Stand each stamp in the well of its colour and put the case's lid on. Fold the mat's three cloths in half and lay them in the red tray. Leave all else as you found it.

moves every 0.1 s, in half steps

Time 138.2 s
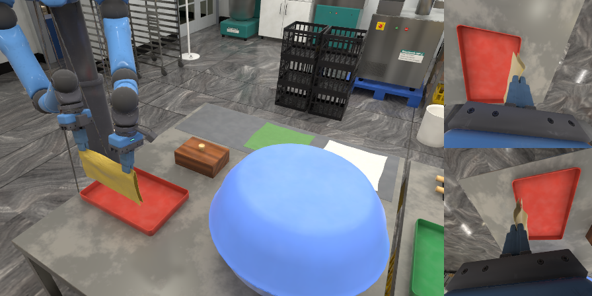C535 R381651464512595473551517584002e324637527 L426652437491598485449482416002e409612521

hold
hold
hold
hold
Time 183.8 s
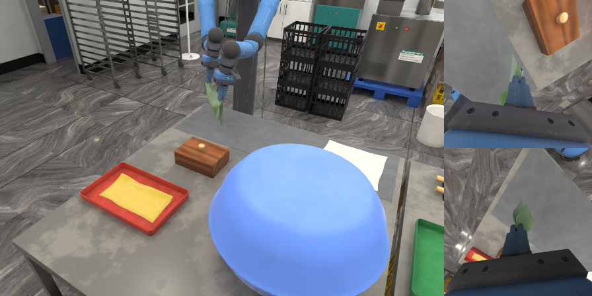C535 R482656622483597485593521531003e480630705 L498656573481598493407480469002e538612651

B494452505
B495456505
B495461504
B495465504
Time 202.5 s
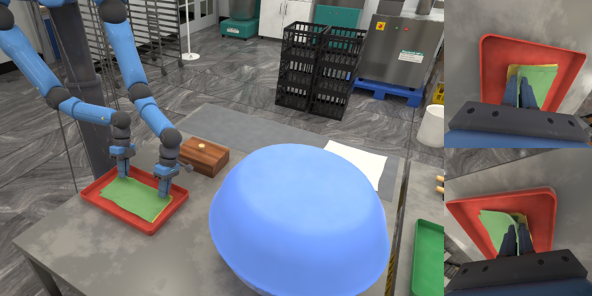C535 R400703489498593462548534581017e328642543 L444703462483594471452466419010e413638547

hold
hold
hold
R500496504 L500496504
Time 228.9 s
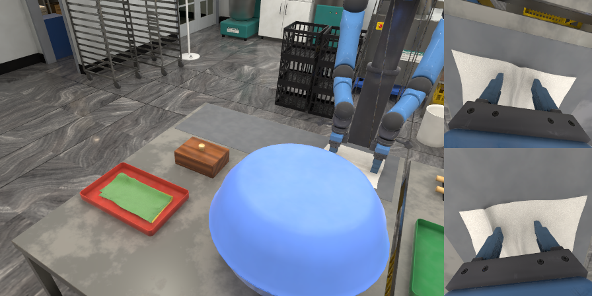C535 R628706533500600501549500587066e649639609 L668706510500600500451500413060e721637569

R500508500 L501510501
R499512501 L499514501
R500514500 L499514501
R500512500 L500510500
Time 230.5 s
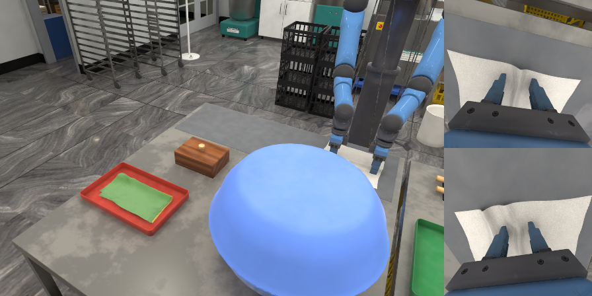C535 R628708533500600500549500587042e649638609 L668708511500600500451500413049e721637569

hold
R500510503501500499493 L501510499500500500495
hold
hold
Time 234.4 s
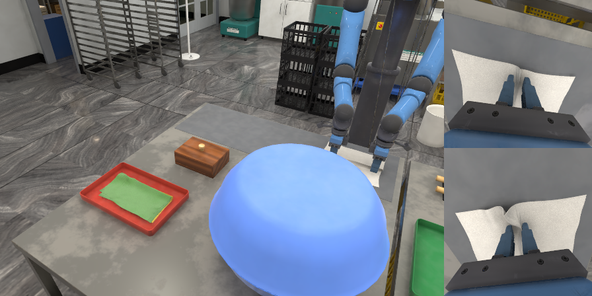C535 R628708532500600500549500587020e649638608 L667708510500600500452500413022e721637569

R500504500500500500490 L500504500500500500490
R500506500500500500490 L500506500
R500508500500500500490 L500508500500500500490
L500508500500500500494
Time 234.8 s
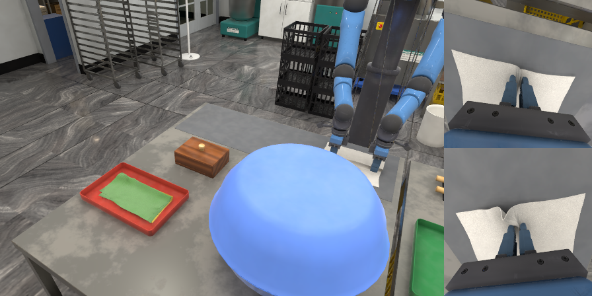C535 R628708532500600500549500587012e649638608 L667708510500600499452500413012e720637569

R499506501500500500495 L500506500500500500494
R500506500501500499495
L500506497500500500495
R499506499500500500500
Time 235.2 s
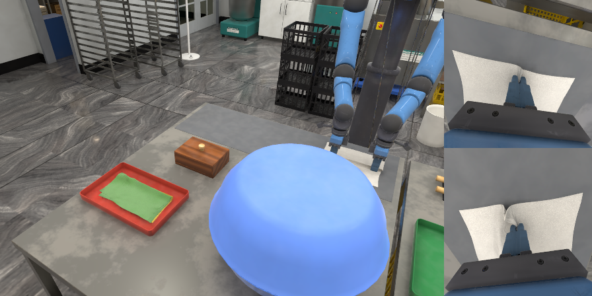C535 R628708532500600500549500587003e649638608 L668708511500600499452499413004e721637569

hold
hold
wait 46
R497498500 L499498499
R497490500 L499488499
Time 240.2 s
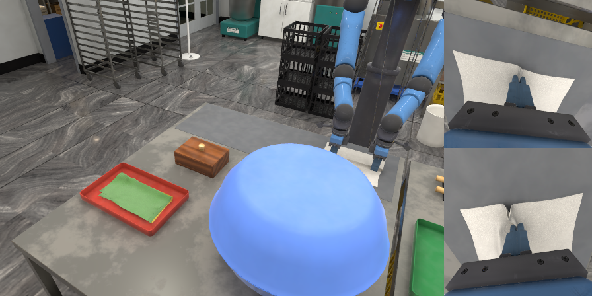C535 R628708533500600500548500587003e649638609 L667708511500600499452499412002e721637569

R497476500 L500476497
R499464501 L501464499
R500454503 L503454503
R500448503 L503450503
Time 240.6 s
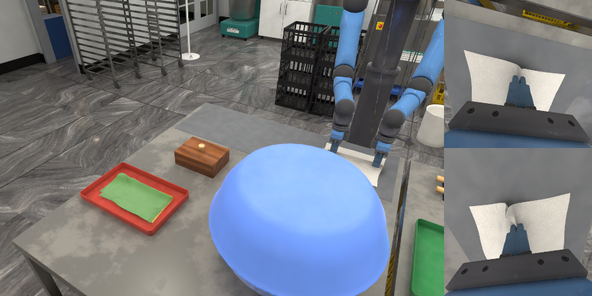C535 R628702532500600500549500587002e649639609 L667702510500600499452499413002e722638570

R500448500499500501500 L500448500500500500500
R499448499497500503500 L499446499497500503500
R499448499493500504500 L500446497494500503500
R499446499491500505500 L500448497493500504500
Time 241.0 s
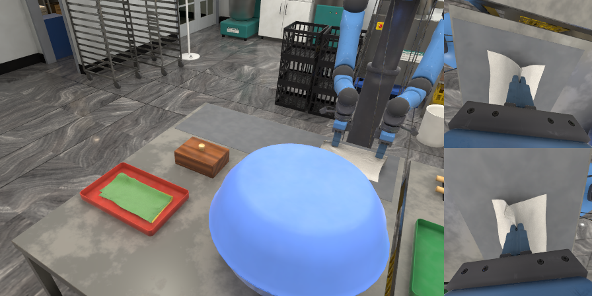C535 R627689532498600497549504587002e650640611 L667689510498600497452496413002e722639571

R499446499491500505500 L499448499491500505500
R499448499491500505500 L500448500489500505500
R499456499491500505500 L500454497490500504500
R499464499493500504500 L500464497493500504500
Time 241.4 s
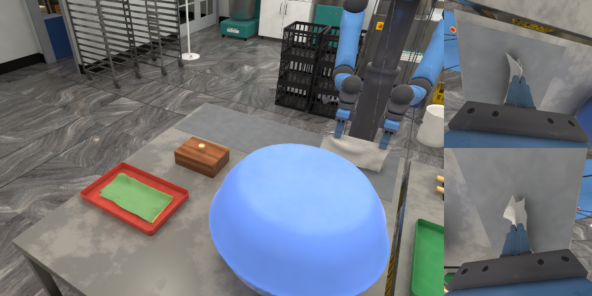C535 R627678532494599489548512587002e651641612 L667678510494599489452488413002e723640572

R499474499494500503500 L497472497494500503500
R499482499497500503500 L499482499496500501500
R500490500499500501500 L500490500
hold
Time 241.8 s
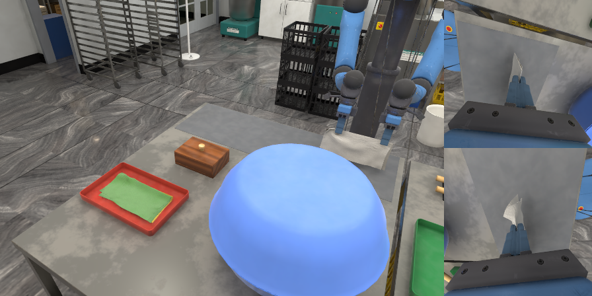C535 R627674532493599487548515586002e651641613 L667674509492599486452484414002e723640573

hold
hold
hold
hold
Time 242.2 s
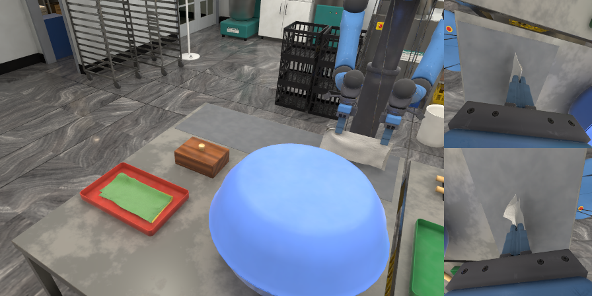C535 R627674532493599486548515586002e651641613 L667673509493599486452484414002e723640573

hold
hold
hold
hold
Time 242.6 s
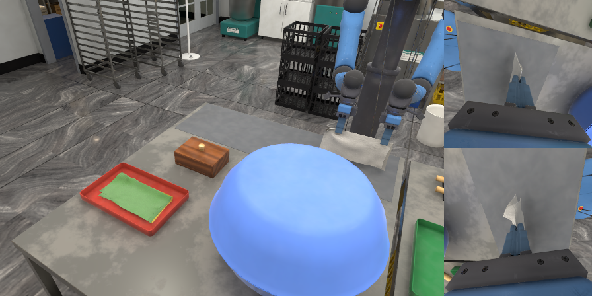C535 R627674532493599486548515586002e651641613 L667673509493599486452484414002e723640573

hold
hold
hold
hold
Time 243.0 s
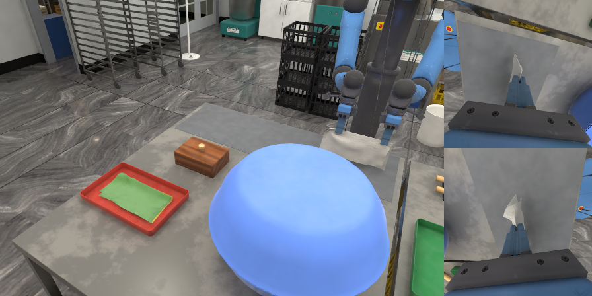C535 R627674532493599486548515586002e651641613 L667673509493599486452484414002e723640573

hold
hold
hold
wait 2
R507494496499506501500 L505496487499506501500
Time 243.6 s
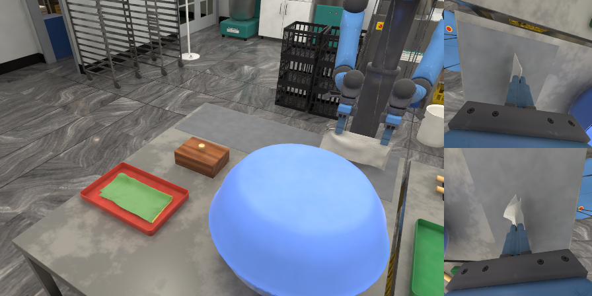C535 R627673531492599486549516586002e651641613 L667673509492599486452484414002e723640573

R514490489496512501500 L508490473497512503500
R525486482496516501500 L512486461497516503500
R533482480496520501500 L514482451496520501500
R542480474494526503500 L515478440494526503500
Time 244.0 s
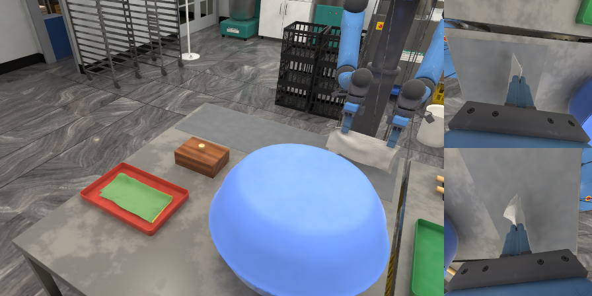C535 R632671528490598484558519579002e653640611 L669671501489598485442482420002e724638568

R548476469494530503500 L516476433496532504500
R552474468493532501500 L518474431496534504500
R556474469494534500500 L518472431496534504500
R562474469496534498500 L519472435497534503500
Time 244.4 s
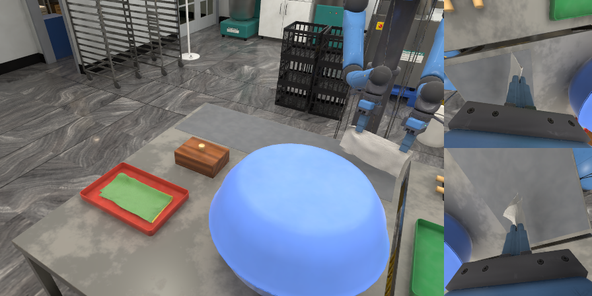C535 R645665520484597483577523559002e659637605 L673664484482597486423477440002e725632558

R564474472496534498500 L519474438499534501500
R566474474497534497500 L520474443499534499500
R566474474497532497500 L520474448499534499500
R559478475497528497500 L517478457501530499500
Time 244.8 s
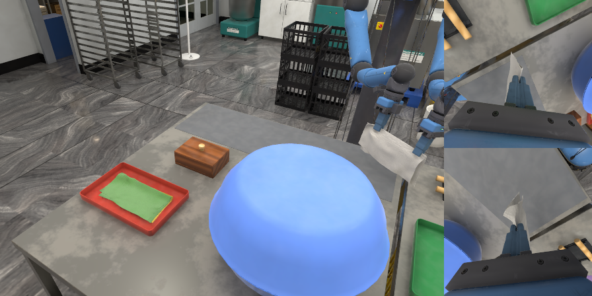C535 R660659514482597485590522538002e666631598 L677659472479597492410478462002e725622547

R550482480497524497500 L515482464500524497500
R536486486497518497500 L511486473499518499500
R524490491499512499500 L506490483500512500500
R513496496 L502494493500506500500
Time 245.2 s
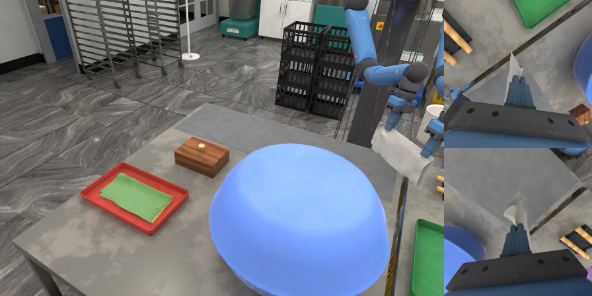C535 R667657511482597486594522526002e671626594 L679657467479598495406479473002e726614541

L501496499499502499500
hold
hold
hold
L500500500
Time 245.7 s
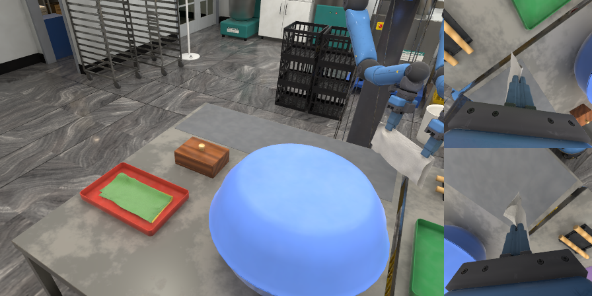C535 R668657511482597486594521526002e671626594 L680657467480598494406479474002e726614541

B500497500
B500493500
B499488501
B499484501
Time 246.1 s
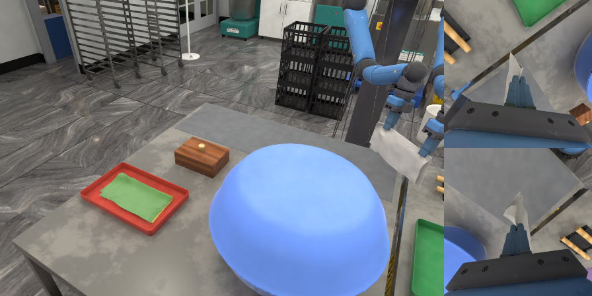C535 R665657512482597486594522526002e669626595 L677657468480598495406479474002e723614542

B499480501
B498476501
B498471501
B498468501
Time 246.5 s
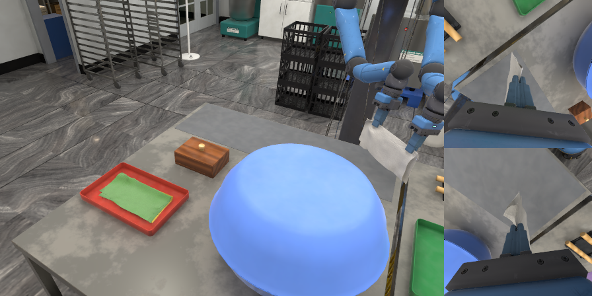C535 R655657518482597486594522527002e660626601 L668657474480598494406479473002e715614548

B498464502
B498461502
B497457502
B497454502
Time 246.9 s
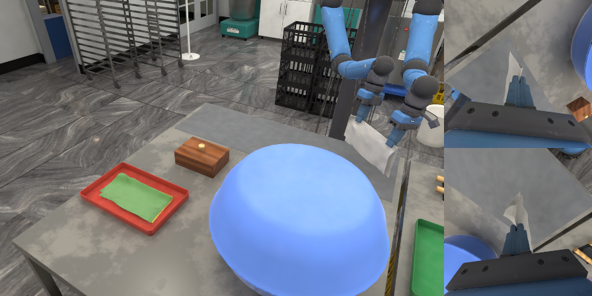C535 R641657527482597486594522527002e645626610 L653657484480598494406479473002e700613557

B497450503
B497448503
B497445502
B496443502
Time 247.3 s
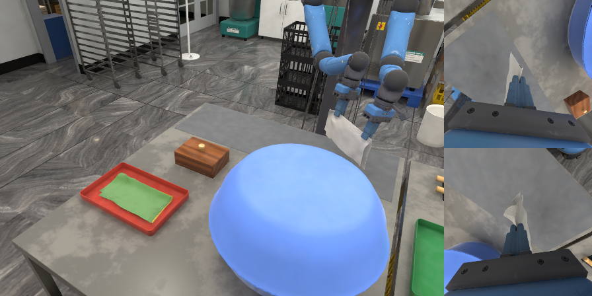C535 R621657539482597486594522528002e626626621 L634657496480598494406479472002e681614569

B496440503
B496438503
B497436503
B496434503
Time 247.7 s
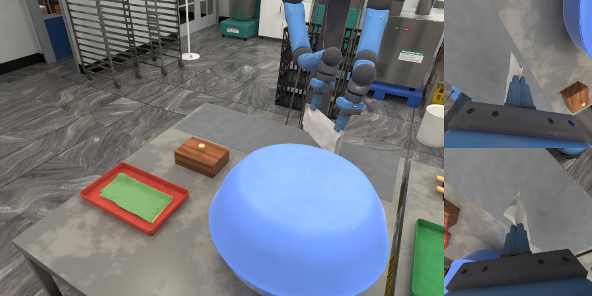C535 R599657553482597485593522529002e603626635 L612657510480598494407479471002e659614583

B496433503
B496432503
B496432504
B496431504
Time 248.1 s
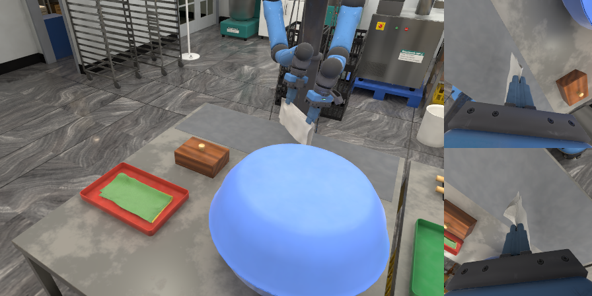C535 R573657568482597485593521530002e577626649 L587657525480598494407479470002e633614599

B496431503
B496431503
B496431503
B496431503
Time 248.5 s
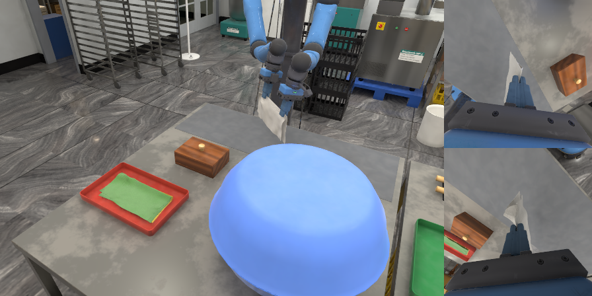C535 R548657583482597485593521531002e551626664 L562657539480598493407479469002e608614614

B496432503
B496434504
B496436503
B496437503
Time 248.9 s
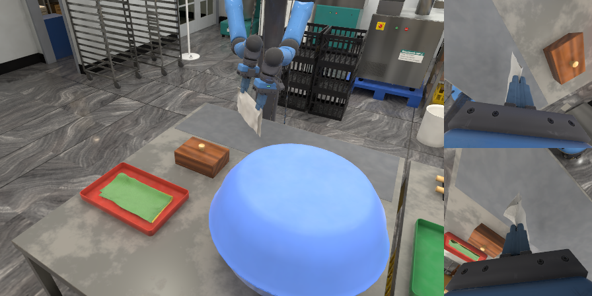C535 R523657597483597485592521532002e525626678 L538657553480598493407479469002e583614628

B496439503
B496441503
B496443502
B497445502
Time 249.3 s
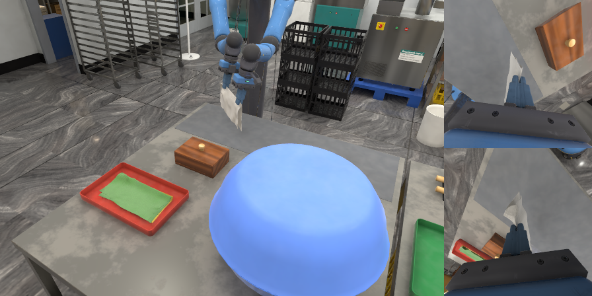C535 R501657609483597485592521532002e502626691 L516657566480598493408479468002e560614641

B497449503
B497452503
B497455502
B498458502
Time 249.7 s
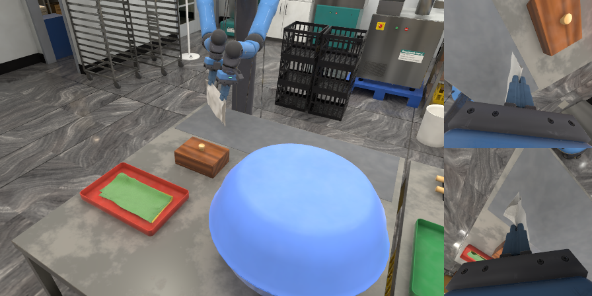C535 R486657617483597485592521533002e483626701 L501657574480598493408479467002e541614652

B498462502
B498466502
B498469501
B498473501
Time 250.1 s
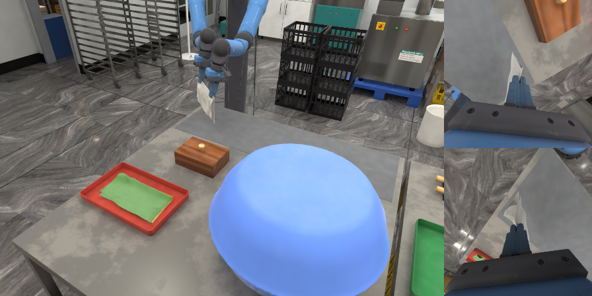C535 R471657625483597484592521533002e470626707 L486657582480598493408479467002e528614659

B498478501
B499482501
B499486501
B500490501
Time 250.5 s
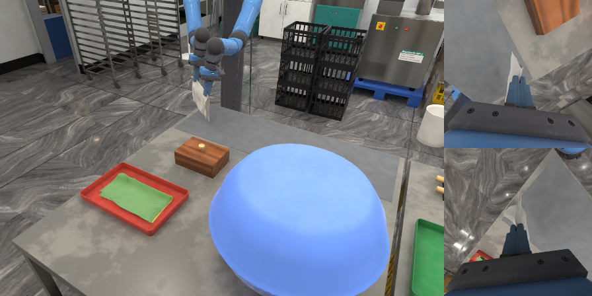C535 R465657628483597484592521534002e462626711 L481656585481598493408479466002e521614663

B500494500
hold
B502495502
B506489506
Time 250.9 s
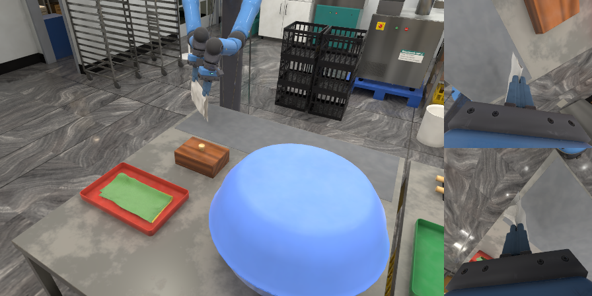C535 R464657628483597484591522534002e460626712 L480657586480598493408479466002e519614664

B511481510
B514474512
B517468514
B520463517
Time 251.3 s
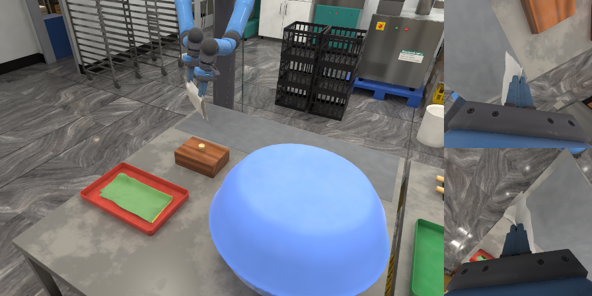C535 R456657625483597484590522538002e451626709 L473657583481598492410479462002e511614663

B524459520
B526455523
B528452524
B529449525
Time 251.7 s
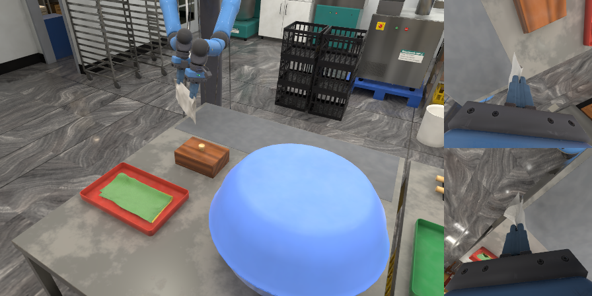C535 R443657619485597483587522544002e432626703 L464657579481598490413479456002e496614661

B530447526
B531445527
B532444527
B532445527
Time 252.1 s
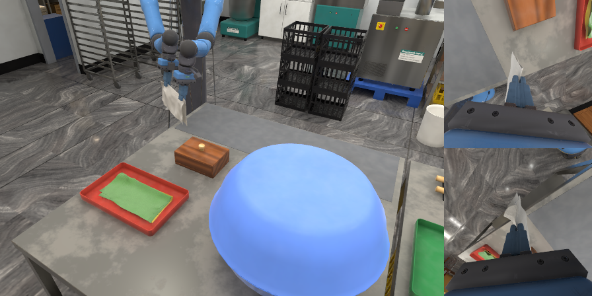C535 R430657612486597481584522550002e411626693 L453656573482598489416479450002e478614657

B530447526
B529449525
B528452524
B526456522
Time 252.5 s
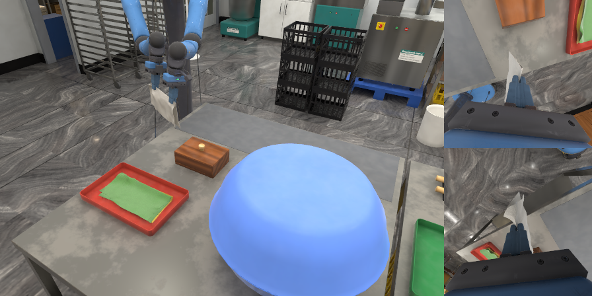C535 R415657602488597480579521558002e391626683 L442657565483598488421479443002e461614652

B522460520
B519464517
B517469515
B514476512
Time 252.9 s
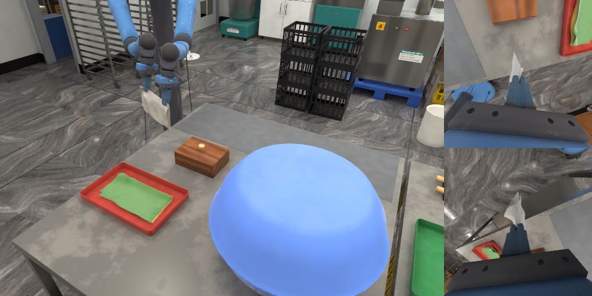C535 R407657596489597480576521562002e378626674 L435657560484598487424479439002e449613647

B510482509
B506489505
B502495502
B501499501
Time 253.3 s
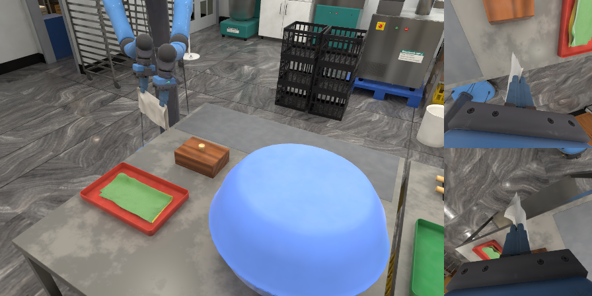C535 R405657594489597480575521563002e374626671 L434657559484598487425479438002e445613646

B503498502
B506496503
B509494503
B512492504
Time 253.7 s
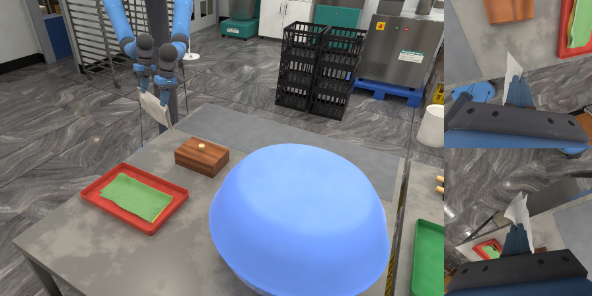C535 R405656592489597479574522563002e373626669 L434656557484598486425479437002e445614644

B515491506
B517490507
B518488507
B520487508
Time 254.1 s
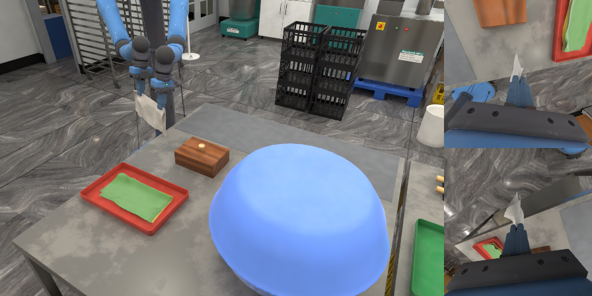C535 R403657585490597479573521565002e369626662 L433657551484598486426479436002e441614638

B522486510
B524485511
B525484511
B527483511
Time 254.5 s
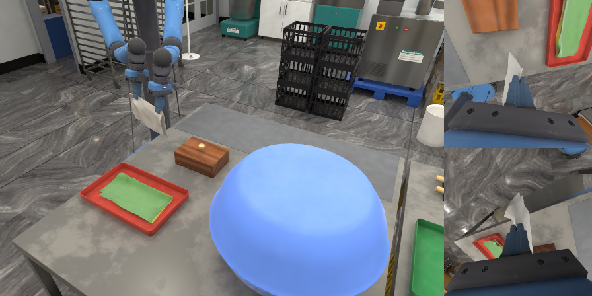C535 R400657574490597479571522567002e365626651 L431657541485598486429479433002e438614629

B529482511
B530482512
B530481513
B530481513
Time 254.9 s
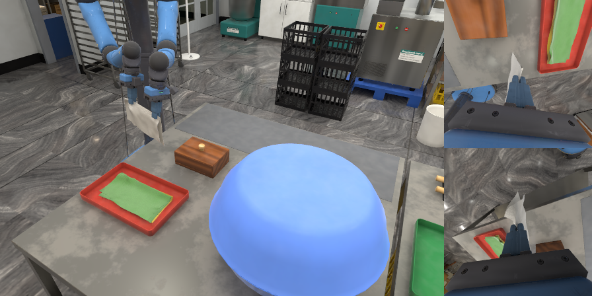C535 R398657562491597479568521570002e359626637 L430657530485598485432479430002e433614618

B531481513
B531481513
B531480513
B531480513
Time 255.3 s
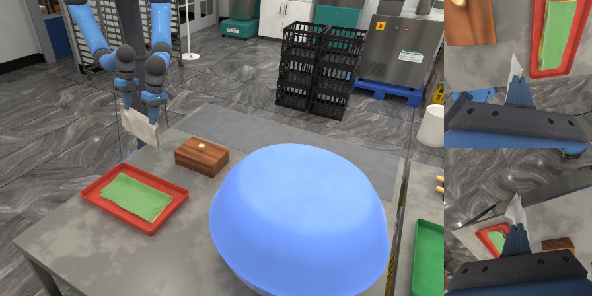C535 R396657550492597478566521572002e354626623 L429657519486598484434479428002e429614607

B531481513
B530482512
B528482511
B527483511
